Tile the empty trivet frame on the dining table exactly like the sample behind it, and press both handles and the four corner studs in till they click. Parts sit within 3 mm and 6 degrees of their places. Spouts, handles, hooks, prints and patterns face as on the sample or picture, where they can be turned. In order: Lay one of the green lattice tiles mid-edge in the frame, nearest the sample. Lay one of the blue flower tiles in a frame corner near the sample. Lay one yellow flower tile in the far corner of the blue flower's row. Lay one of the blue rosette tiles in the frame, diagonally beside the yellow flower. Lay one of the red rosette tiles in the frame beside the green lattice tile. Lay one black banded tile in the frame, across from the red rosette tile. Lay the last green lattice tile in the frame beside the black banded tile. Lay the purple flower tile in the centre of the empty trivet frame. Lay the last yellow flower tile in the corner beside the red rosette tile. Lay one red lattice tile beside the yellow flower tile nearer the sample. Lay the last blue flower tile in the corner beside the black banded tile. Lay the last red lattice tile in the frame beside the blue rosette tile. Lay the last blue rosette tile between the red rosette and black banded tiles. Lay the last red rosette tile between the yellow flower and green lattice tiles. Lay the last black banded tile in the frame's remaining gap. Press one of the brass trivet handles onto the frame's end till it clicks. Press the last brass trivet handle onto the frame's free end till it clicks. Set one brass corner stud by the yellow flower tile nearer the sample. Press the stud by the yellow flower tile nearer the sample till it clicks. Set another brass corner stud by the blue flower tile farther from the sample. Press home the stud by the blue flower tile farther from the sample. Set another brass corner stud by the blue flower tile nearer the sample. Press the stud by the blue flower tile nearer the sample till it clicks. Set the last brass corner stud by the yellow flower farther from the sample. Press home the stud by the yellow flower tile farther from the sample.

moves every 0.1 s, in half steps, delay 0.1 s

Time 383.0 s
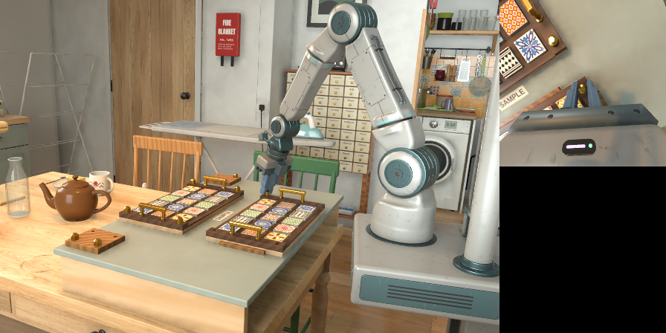C513 R513600591480595524577500563027e560474537

R500502500500500500500
hold
R502498499
R503486498492500493500
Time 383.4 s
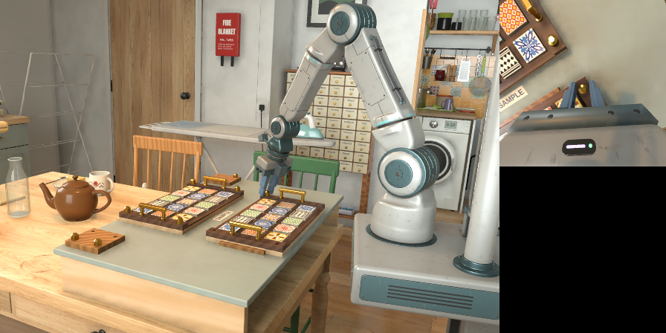C513 R513600590480595524577500563024e560474537

R503476498482500486500
R503480498477500482500
R505492496480500483500
R502498496487500490500
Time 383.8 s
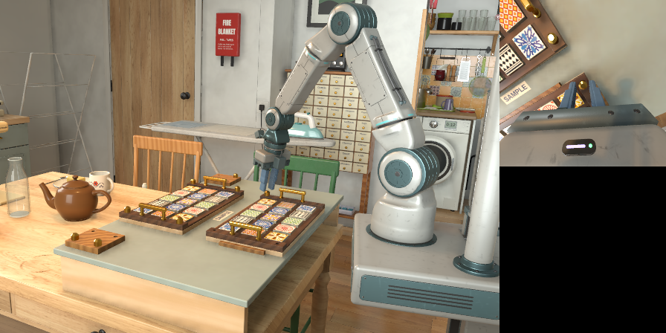C513 R514597590491599511577500563024e559474538

hold
R500500500
R500500500500500500475
hold
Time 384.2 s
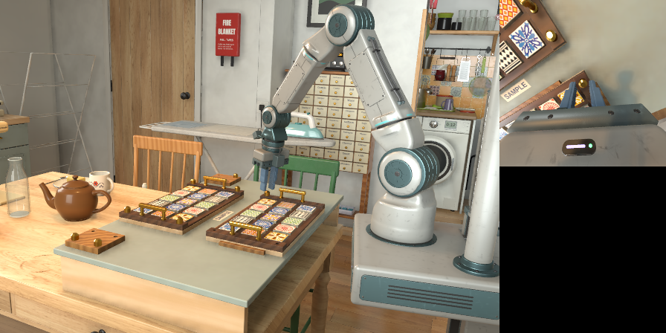C513 R514597589493599508577500563007e559475539

hold
hold
R500502500499500498500
R500504500491500492500
R500510500485500486500
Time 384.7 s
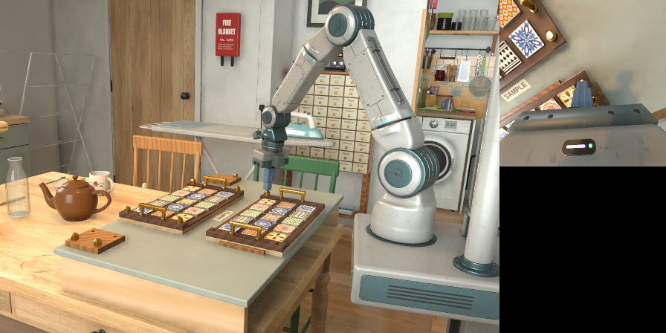C513 R514597589494600507577500563000e558476540

R500516503487500490500
R500522500
R500530500
R500536500
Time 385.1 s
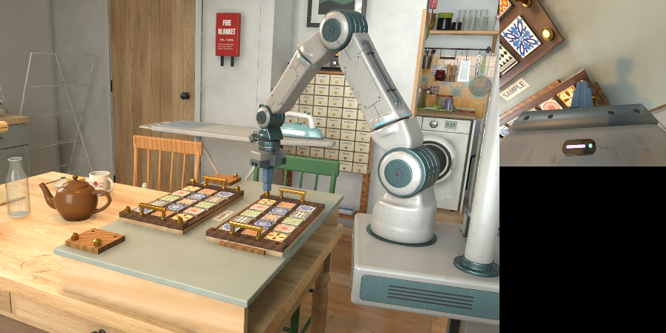C513 R514598589499600501577500563000e555478542

R501538502
hold
hold
R500522500
R500508500
